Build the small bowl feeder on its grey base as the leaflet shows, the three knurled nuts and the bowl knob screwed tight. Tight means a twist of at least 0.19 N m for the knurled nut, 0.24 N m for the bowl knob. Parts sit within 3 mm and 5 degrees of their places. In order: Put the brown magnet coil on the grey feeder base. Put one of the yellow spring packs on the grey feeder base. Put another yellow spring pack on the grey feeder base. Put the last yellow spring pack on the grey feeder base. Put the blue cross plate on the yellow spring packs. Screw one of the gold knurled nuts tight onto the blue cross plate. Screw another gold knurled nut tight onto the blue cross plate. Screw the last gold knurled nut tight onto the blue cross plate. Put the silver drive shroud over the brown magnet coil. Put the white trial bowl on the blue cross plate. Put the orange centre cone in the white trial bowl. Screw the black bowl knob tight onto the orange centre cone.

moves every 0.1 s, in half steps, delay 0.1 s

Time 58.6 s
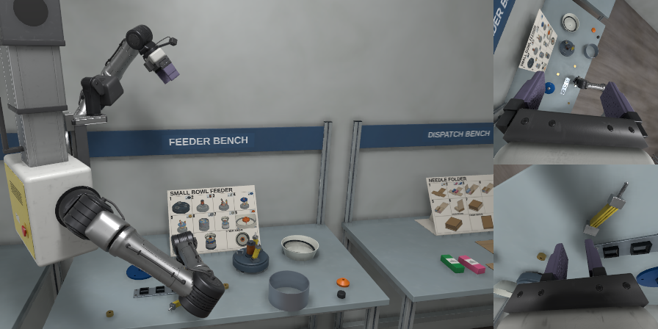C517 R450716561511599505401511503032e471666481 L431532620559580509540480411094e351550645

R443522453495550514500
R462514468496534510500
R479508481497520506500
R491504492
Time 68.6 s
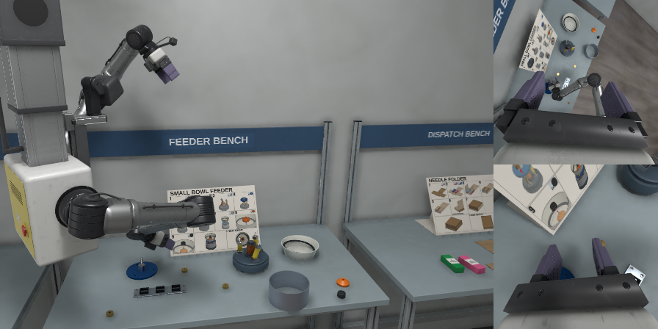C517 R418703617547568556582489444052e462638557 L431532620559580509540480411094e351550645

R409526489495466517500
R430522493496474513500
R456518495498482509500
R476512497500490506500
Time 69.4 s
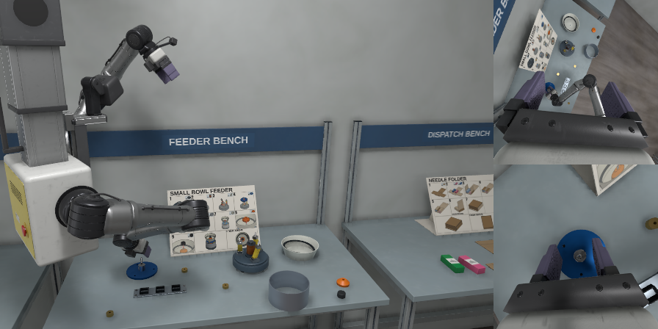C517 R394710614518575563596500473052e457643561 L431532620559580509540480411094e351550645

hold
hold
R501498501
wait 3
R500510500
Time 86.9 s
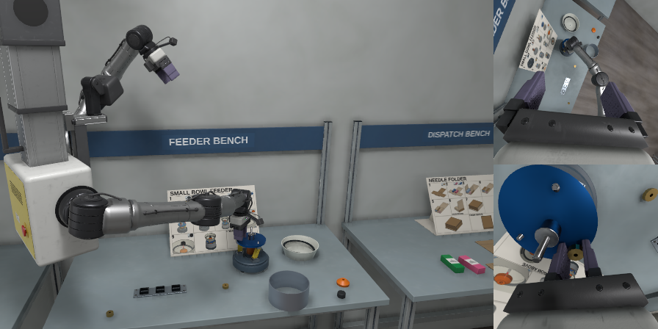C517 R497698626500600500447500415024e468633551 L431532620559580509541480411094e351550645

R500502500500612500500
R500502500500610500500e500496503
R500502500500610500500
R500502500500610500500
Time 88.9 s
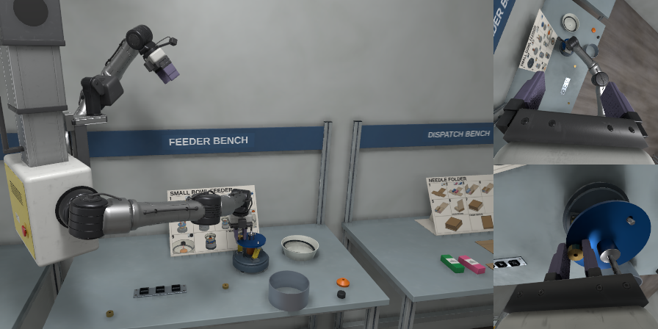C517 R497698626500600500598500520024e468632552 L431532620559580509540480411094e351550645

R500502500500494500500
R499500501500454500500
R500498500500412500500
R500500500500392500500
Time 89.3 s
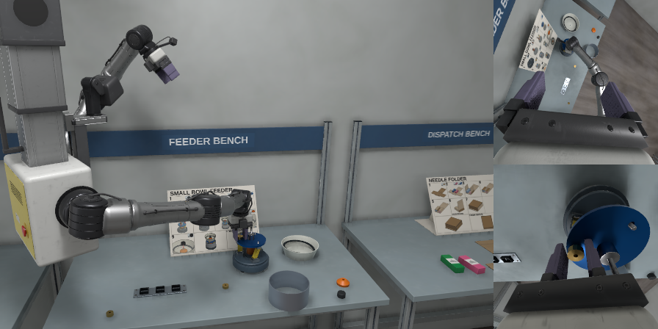C517 R496698626500600500592500540031e468633552 L431532620559580509540480411094e351550645

R500500500500388500500e499496499
R500500500500388500500
R500498500500388500500
R500500500501388501500
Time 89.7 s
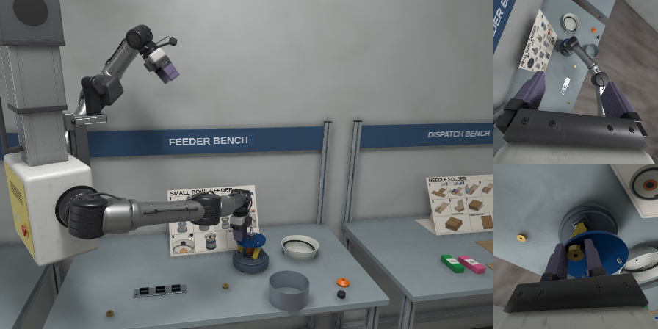C517 R496698626500600500532500595031e468633552 L431532620559580509540480411094e351550645

R500500500501388501500e501496499
R501500499500388500500
R500500500500388500500
R500500500500388500500
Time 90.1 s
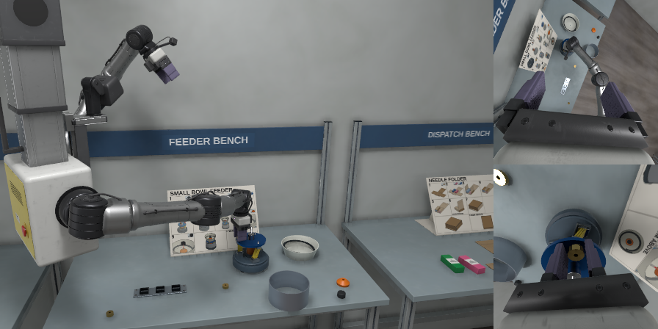C517 R497698626500600500450500587031e468633551 L431532620559580509540480411094e351550645

R500500500501388499500e501496499
R500500500500390500500
R500500500500390500500
R500500500500388500500
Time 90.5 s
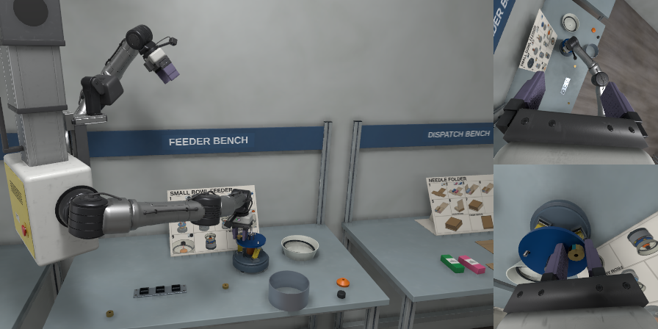C517 R497698626500600500402500522031e468633552 L431532620559580509540480411094e351550645

R501500499500388500500e500496497
R500500500500390500500
R499500501500388500500
R500500500500388500500
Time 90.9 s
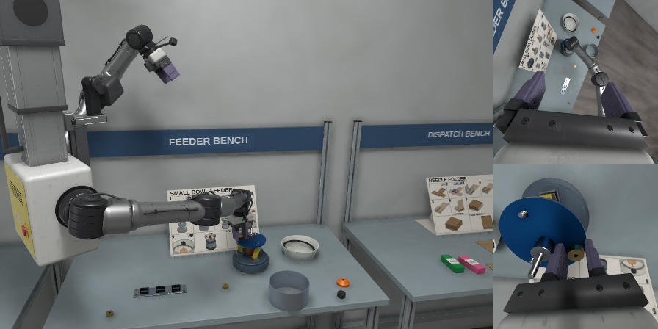C517 R497698626500600500419500442031e468633552 L431532620559580509540480411094e351550645

R500500500500388500500e500496500
R500500500501390499500
R501498501501390501500
R500500500500388500500
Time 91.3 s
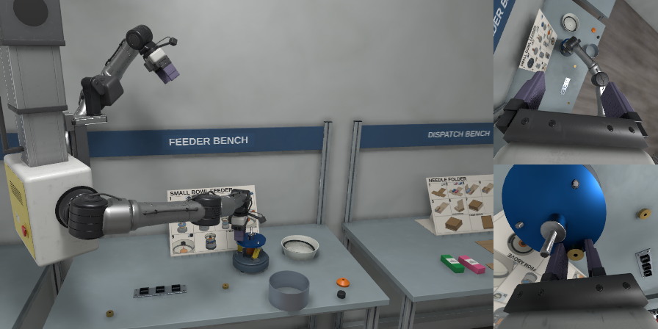C517 R496698626500600500489500401031e468633551 L431532620559580509540480411094e351550645

R499500501500388500500e499496501
R500500500500388500500
R501498501500396500469
R500502500500436500500
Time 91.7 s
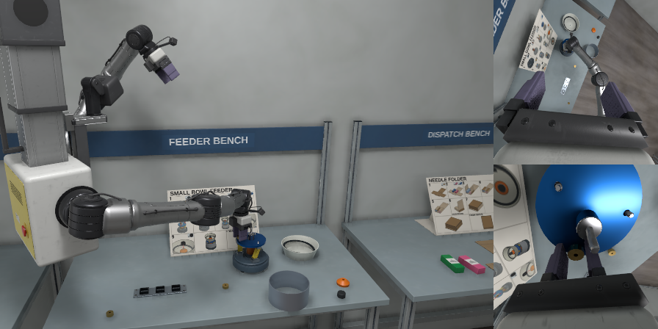C517 R497698626500600500566500425031e468633552 L431532620559580509540480411094e351550645

R500504500500476500500
hold
hold
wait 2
R500502500500548500500
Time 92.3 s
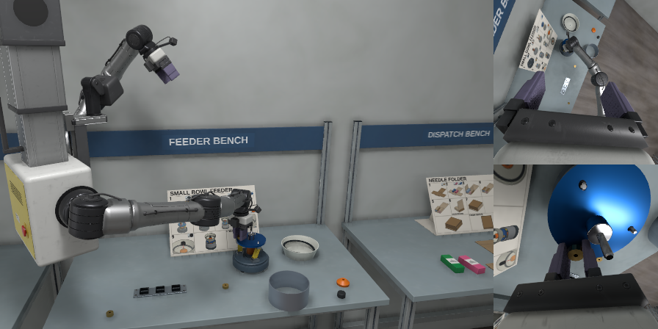C517 R497698626500600500579500439023e468633552 L431532620559580509540480411094e351550645

R500502500500594500500e500496500
R500502500500610500500
R500502500500610500500
R499502499500610500500
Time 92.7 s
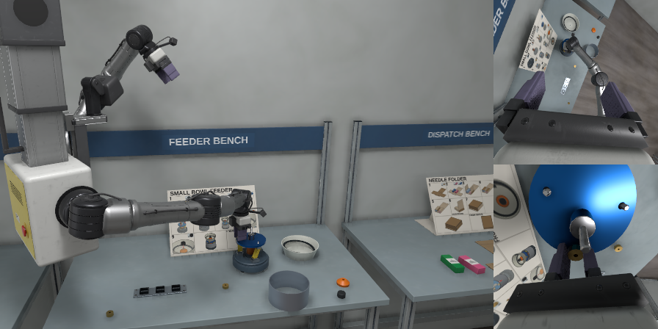C517 R497698626500600500536500407023e468633552 L431532620559580509540480411094e351550645

R499502499500612500500e503498497
R500502500500612500500
R500502500500610500500
R500502500500610500500
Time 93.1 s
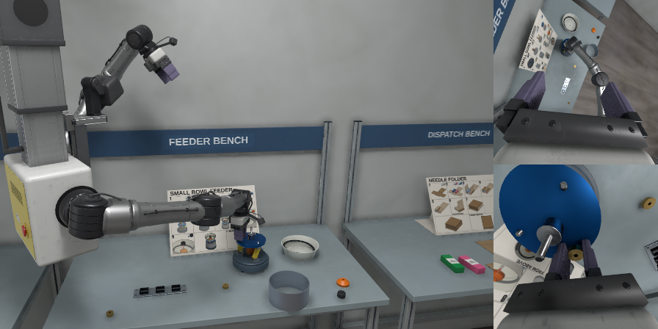C517 R497698626500600500455500411023e468633551 L431532620559580509540480411094e351550645

R500502500500610500500e500496503
R500502500500612500500
R500502500500612500500
R500502500500610500500
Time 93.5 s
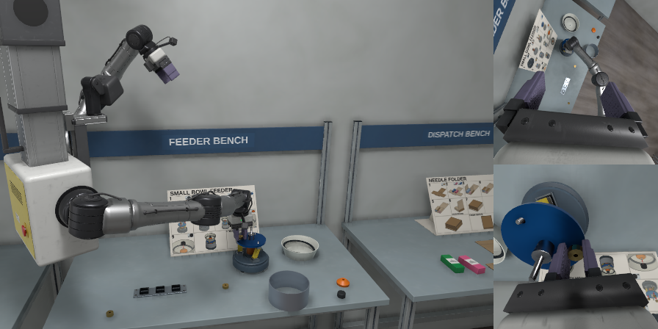C517 R497698626500600500404500473023e468633551 L431532620559580509540480411094e351550645

R500502500499610501500e497498503
R500502500499610501500
R500502500500612500500
R500502500500612500500
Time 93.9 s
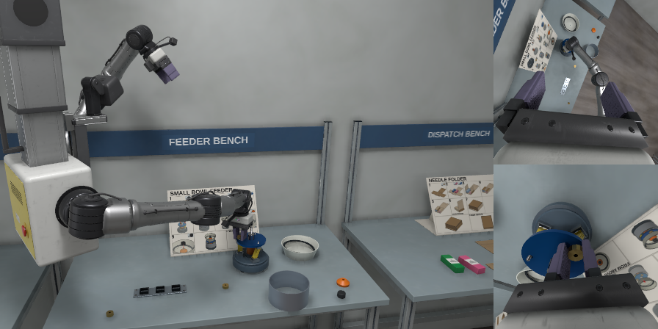C517 R497698626500600500415500552023e468633552 L431532620559580509540480411094e351550645

R500502500500610500500e500498500
R500502500500610500500
R500502500500610500500
R500502500500610500500
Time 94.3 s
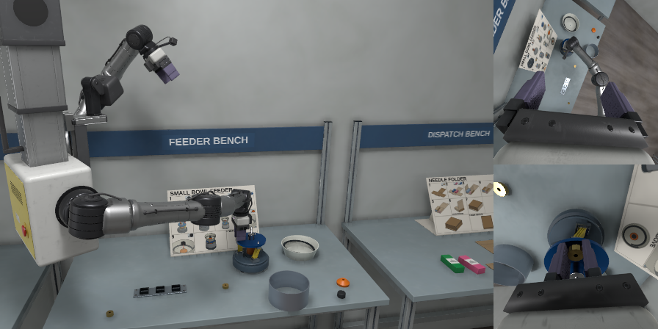C517 R496698626500600500481500598023e468633551 L431532620559580509540480411094e351550645

R500502500500612500500e500498503
R500502500500612500500
R500502500500610500500
R500502500500610500500
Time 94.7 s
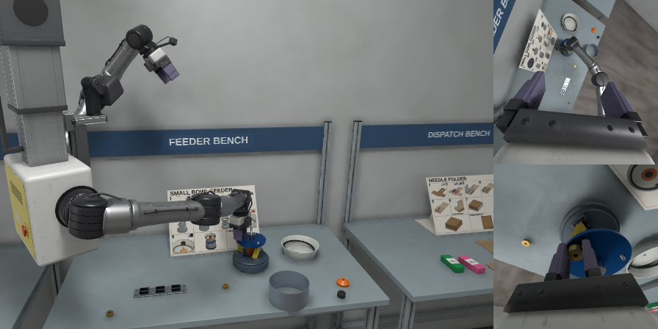C517 R496698626500600500560500580023e468633552 L431532620559580509540480411094e351550645

R500502500500604500515e500498503
R500502500500570500508
R500502500500532500500
R500502500500510500500
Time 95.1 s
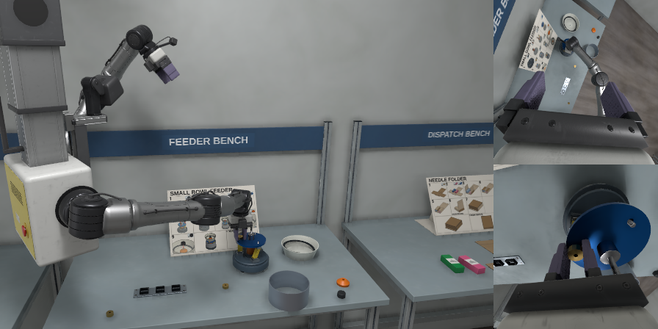C517 R496698626500600500597500522023e468632552 L431532620559580509540480411094e351550645

R500500500500494500500
R500498500500454500500
R500498500500412500500
R500500500500392500500e499498499
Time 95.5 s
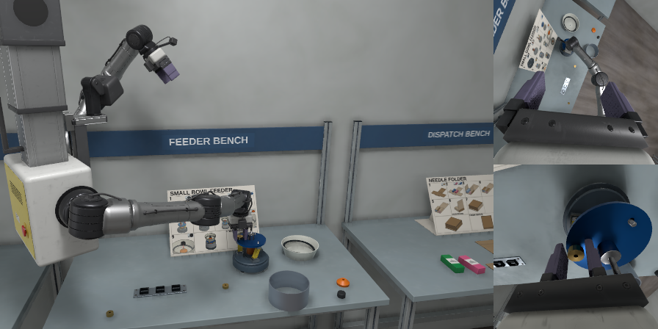C517 R496698626500600500595500532031e468633552 L431532620559580509540480411094e351550645

R500500500500388500500
R500500500500388500500
R500500500500388500500
R499500499500388500500e503496500
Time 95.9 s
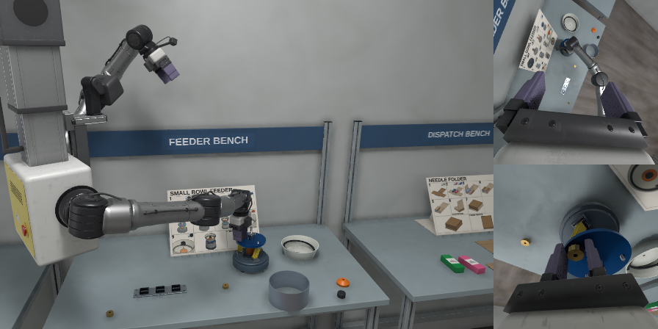C517 R496698626500600500541500591031e468633552 L431532620559580509540480411094e351550645

R500500500500388500500
R501500499500388500500
R500500500500388500500
R500500500500390500500e500496500
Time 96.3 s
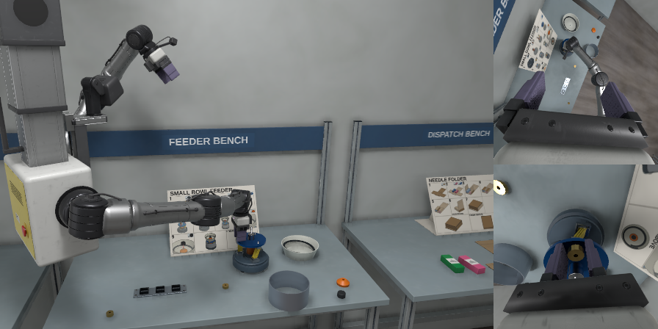C517 R496698626500600500460500592031e468633551 L431532620559580509540480411094e351550645

R500500500500390500500
R500498500500388500500
R500500500500388500500
R500500500500388500500e499496501
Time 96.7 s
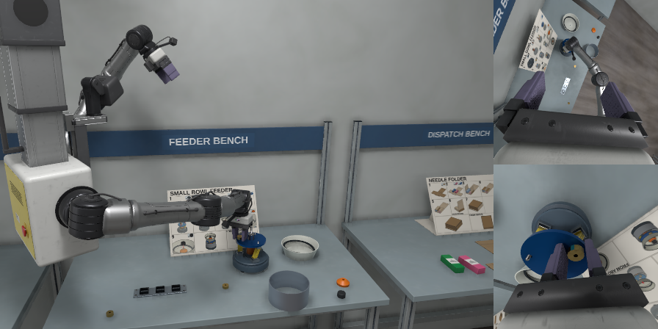C517 R496698626500600500405500531031e468633551 L431532620559580509540480411094e351550645

R500500500500390500500
R501498501500390500500
R500502500500388500500
R500500500500388500500e500498500
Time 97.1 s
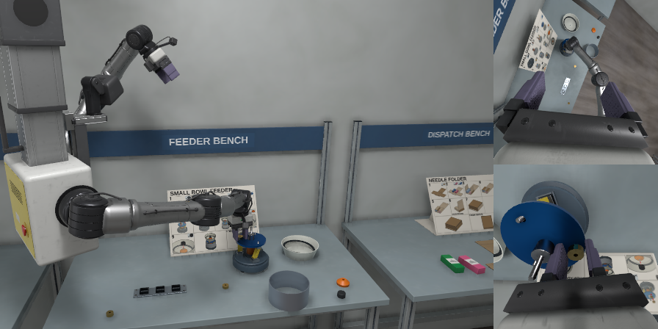C517 R497698626500600500413500451031e468633551 L431532620559580509540480411094e351550645

R500500500500388500500
R501498501500388500500
R500500500500388500500
R500500500500390500500e500496500
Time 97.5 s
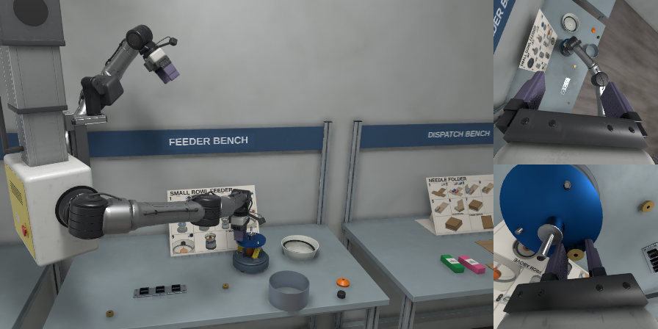C517 R497698626500600500479500402031e468633552 L431532620559580509540480411094e351550645

R500502500500390500500
R500500500501388501500
R500500500501396501469
R500500500501434499500
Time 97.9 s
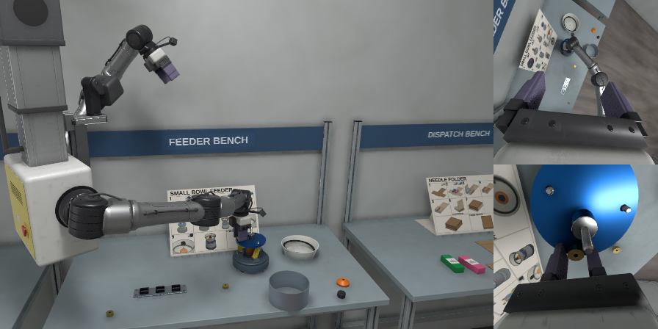C517 R497698626500600500558500419031e468633552 L431532620559580509540480411094e351550645

R500502500
hold
R500502500
Re499494504
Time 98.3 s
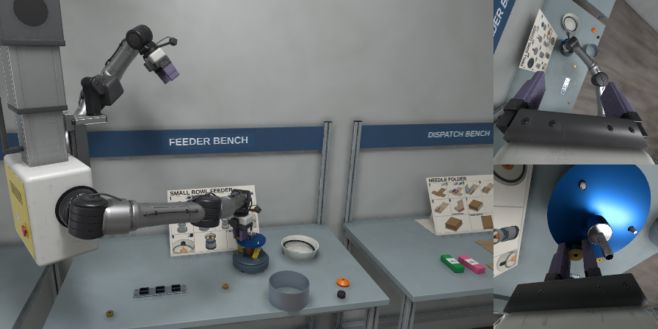C517 R497698626500600500579500439023e468634551 L431532620559580509540480411094e351550645

hold
hold
hold
R500502500500546500500
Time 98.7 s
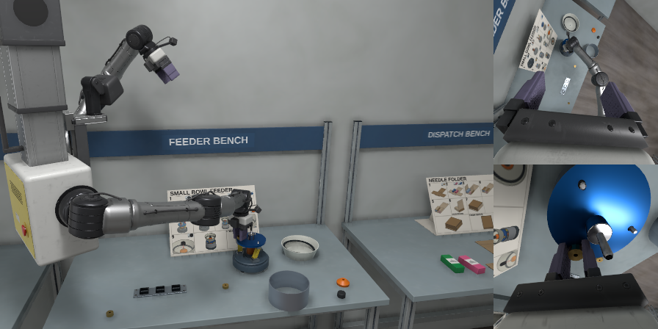C517 R497698626500600500579500439022e468633551 L431532620559580509540480411094e351550645

R500502500499592501500
R500502500499610501500
R499502499500612500500e503498500
R499502499500612500500
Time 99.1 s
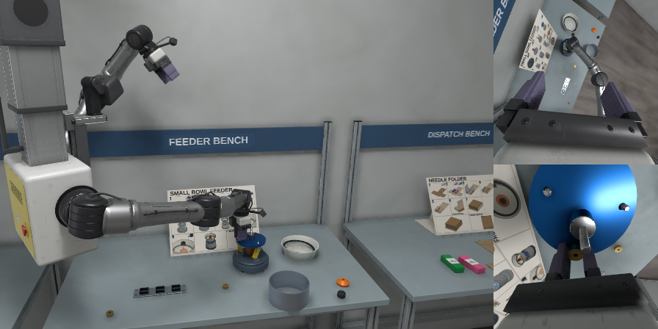C517 R497698626500600500537500407022e468634552 L431532620559580509540480411094e351550645

R500502500499610501500
R500502500499612501500e497498503
R499502499500612500500
R499502499500610500500
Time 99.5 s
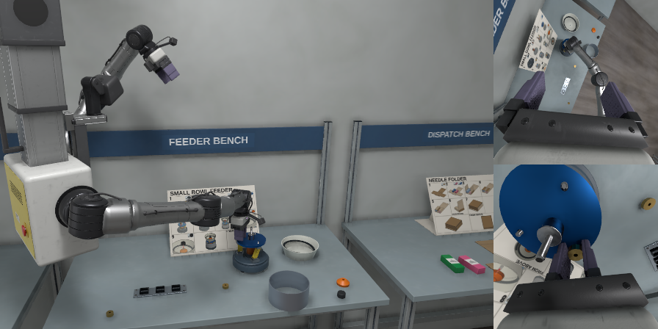C517 R497698626500600500455500411022e468633552 L431532620559580509540480411094e351550645

R499502499500610500500
R500502500499610501500e496498502
R500502500499612501500
R499502501500612500500
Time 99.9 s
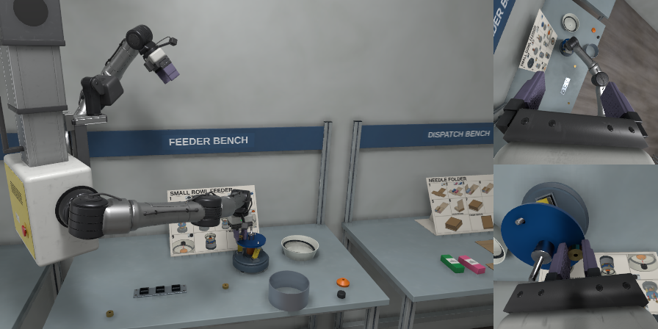C517 R497698625500600500404500472022e468633551 L431532620559580509540480411094e351550645

R499502499500610500500
R500502500500610500500e500498500
R500502500500610500500
R500502500500610500500
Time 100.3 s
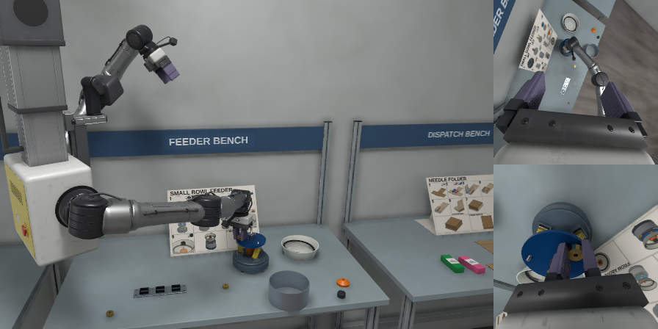C517 R496698626500600500415500552022e468633551 L431532620559580509540480411094e351550645

R500502500500612500500e499498499
R500502500500612500500
R500502500500610500500
R500502500500610500500
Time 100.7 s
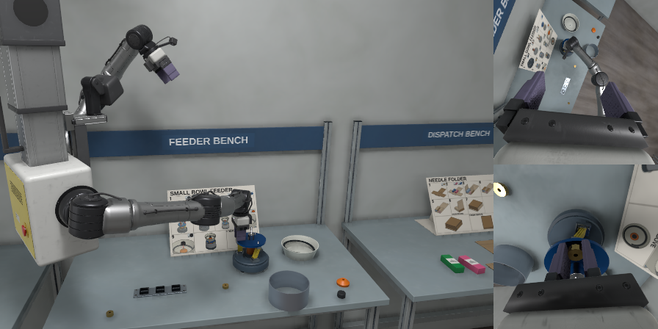C517 R496698626500600500482500598022e468633552 L431532620559580509540480411094e351550645

R500502500500610500500e500498500
R500502500500610500500
R500502500500612500500
R500502500500612500500e501498501
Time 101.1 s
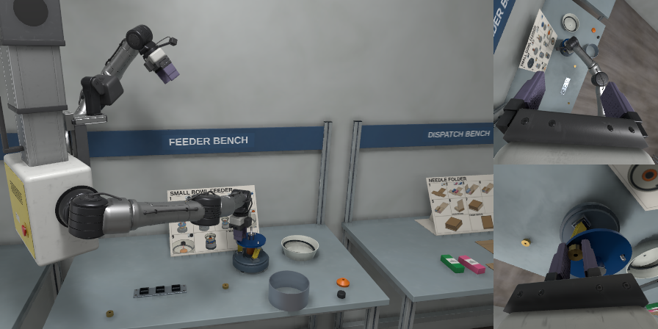C517 R496698626500600500560500580022e468633552 L431532620559580509540480411094e351550645

R500502500500604500514
R500502500500568500509
R500502500500532500500
hold
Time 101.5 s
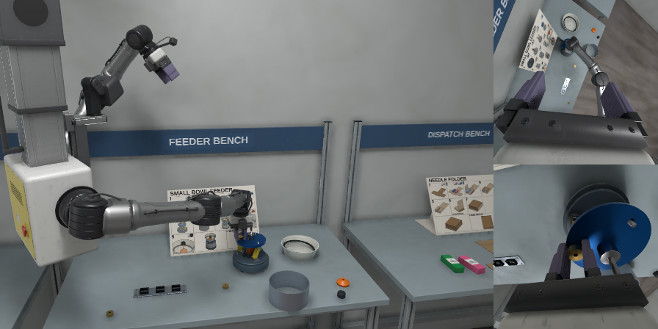C517 R496698626500600500597500522022e468633551 L431532620559580509540480411094e351550645

R500500500500494500500
R500498500500454500500
R500500500500412500500
R500500500500392500500e499498501
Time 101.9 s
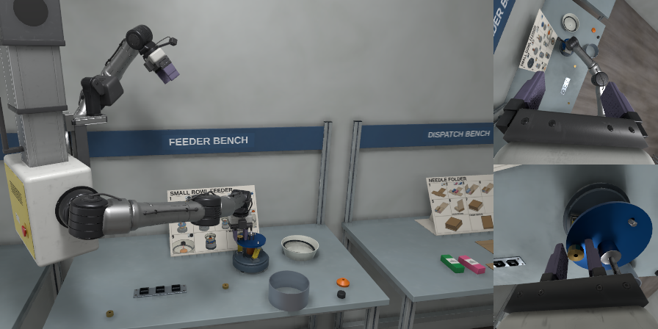C517 R496698626500600500595500532031e468633552 L431532620559580509540480411094e351550645

R500500500500388500500
R500498500501388499500
R500500500500388500500
R500500500500388500500e499496501
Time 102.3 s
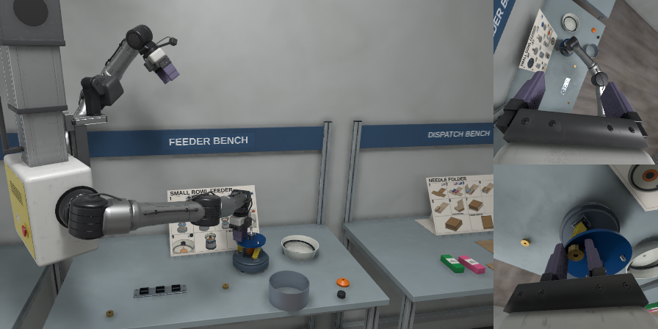C517 R496698626500600500541500591031e468633551 L431532620559580509540480411094e351550645

R499500501500388500500
R500500500500390500500
R501500499500390500500
R500500500500388500500e500496500
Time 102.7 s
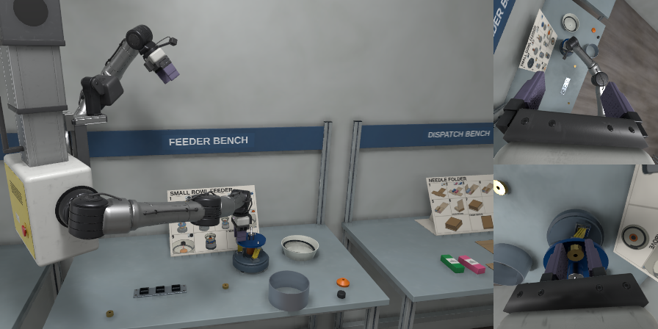C517 R496698626500600500460500592031e468633552 L431532620559580509540480411094e351550645

R500500500500388500500
R500500500500390500500
R501500499500388500500
R500500500500388500500e499496499
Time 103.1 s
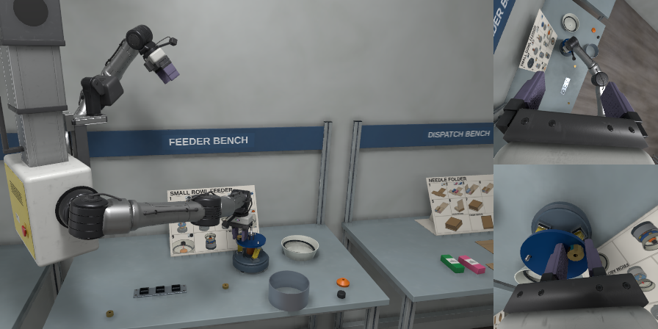C517 R496698626500600500405500532031e468633551 L431532620559580509540480411094e351550645

R500500500500388500500
R500500500500388500500
R500500500500390500500
R500500500500390500500e500496500
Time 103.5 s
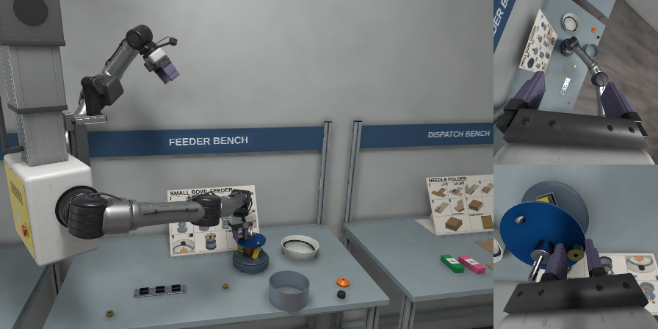C517 R496698626500600500413500450031e468633551 L431532620559580509540480411094e351550645

R501500501500388500500
R501500501500388500500
R500500500501388501500
R499500499501388501500e503496500
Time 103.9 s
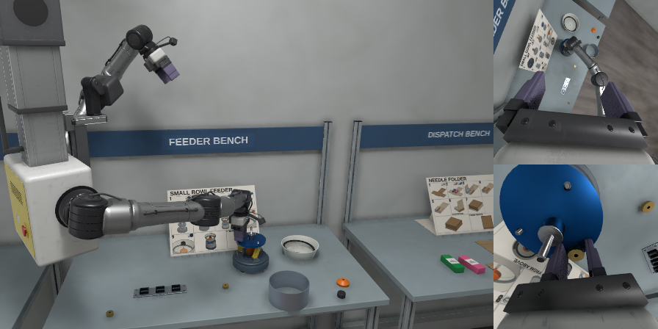C517 R497698626500600500479500402031e468633552 L431532620559580509540480411094e351550645

R500500500501388499500
R500498503501390499500
R500500500500398500469
R500502500500436500500
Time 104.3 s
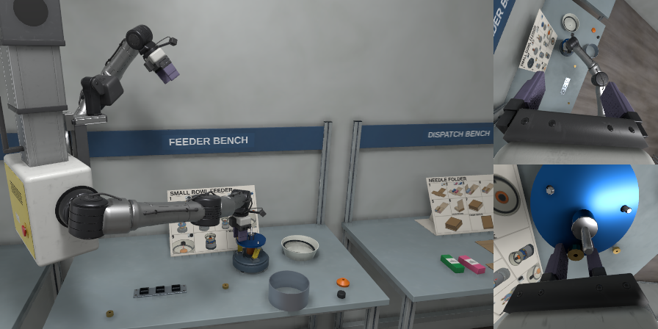C517 R497698626500600500558500419031e468633551 L431532620559580509540480411094e351550645

R500502500500476500500
hold
hold
hold
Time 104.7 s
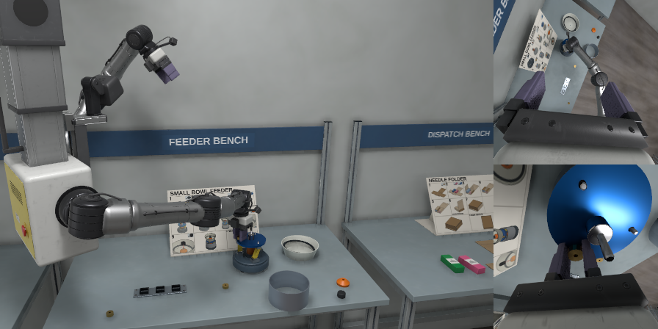C517 R497698626500600500579500439023e468634552 L431532620559580509540480411094e351550645

hold
hold
R500502500500546500500e500494500
R500502500500592500500
R500502500500610500500
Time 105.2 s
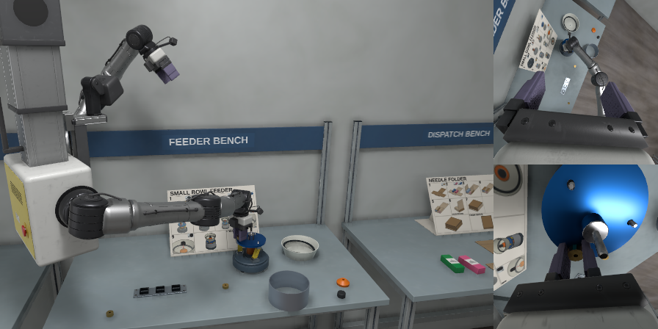C517 R497698626500600500563500422022e468633552 L431532620559580509540480411094e351550645

R500502500500610500500
R500502500500610500500e500498500
R500502500500612500500
R500502500500612500500
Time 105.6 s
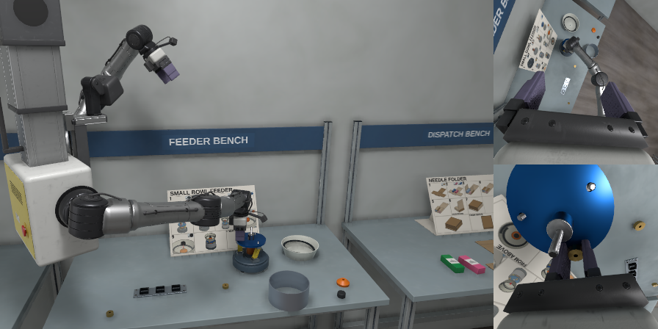C517 R497698626500600500485500401022e468633552 L431532620559580509540480411094e351550645

R500502500500610500500
R500502500500610500500e500498500
R500502500500612500500
R500502500500612500500
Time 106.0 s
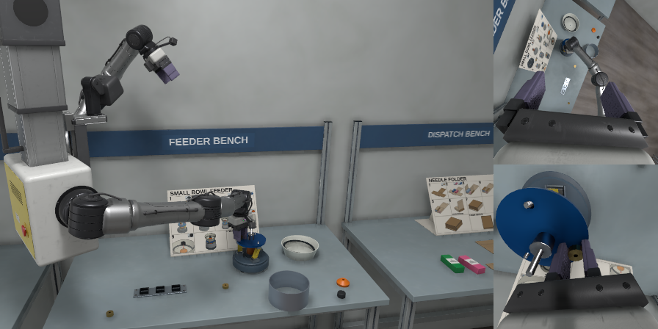C517 R497698626500600500417500444022e468633551 L431532620559580509540480411094e351550645

R500502500500610500500
R500502500500610500500e500496500
R500502500500610500500
R500502500499610501500
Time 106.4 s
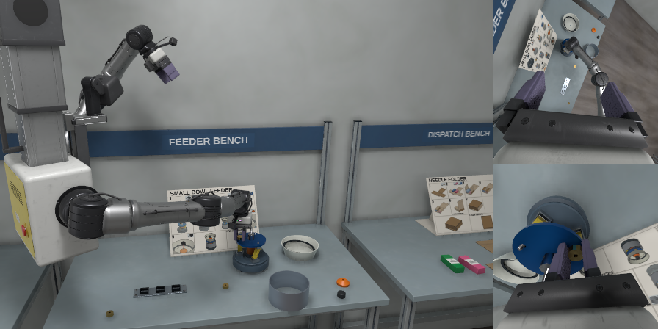C517 R496698626500600500403500524022e468633551 L431532620559580509540480411094e351550645

R500502500500610500500
R500502500500612500500e500498500
R500502500500612500500
R500502500500612500500
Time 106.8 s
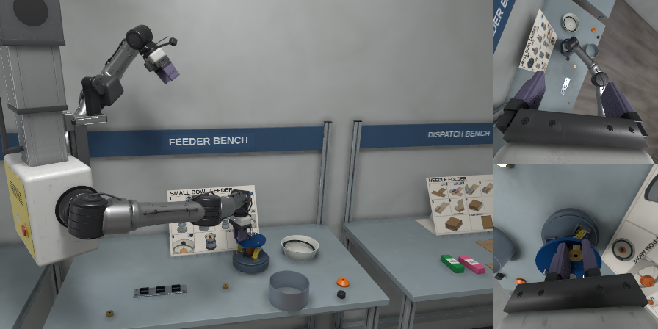C517 R496699626500600500452500588022e468633551 L431532620559580509540480411094e351550645

R500502500500610500500
R500502500500610500500e500496503
R500502500500610500500
R500502500500612500500
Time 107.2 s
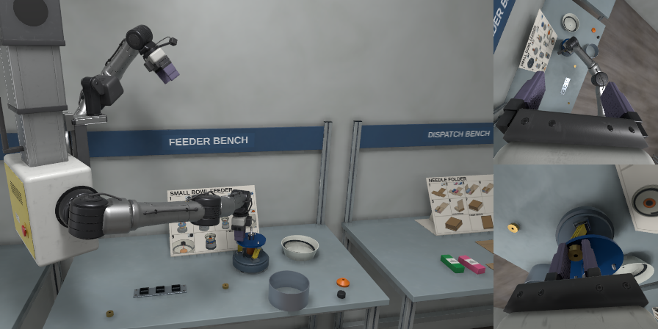C517 R496699626500600500532500595022e468633552 L431532620559580509540480411094e351550645

R500502500500612500500
R500502500500610500500e499500501
R500502500500602500515
R500502500500570500509
